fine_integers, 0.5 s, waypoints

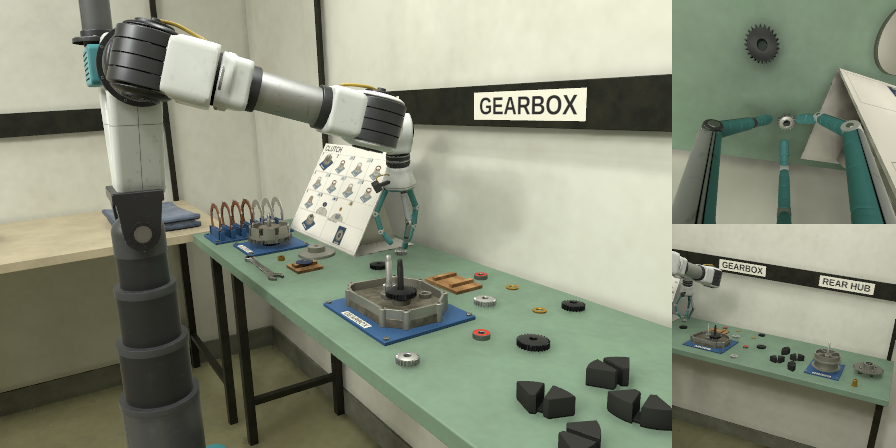R 645 48 40, 8 12 -99, 23 96 14, 41, tips 0 -27 200, 23 14 200, -23 14 200. Base. Camera -118 -1145 416, 43 88 -22, 89 -45 -6
64544,4780,4031,3676,30434,1985,4092,0,-2691,19957,2327,1360,19952,-2296,1369,19958,0,0,0

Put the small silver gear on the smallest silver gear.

64806,5304,1312,3766,31203,542,4126,0,-2772,20001,2354,1379,19959,-2319,1391,19965,0,0,0
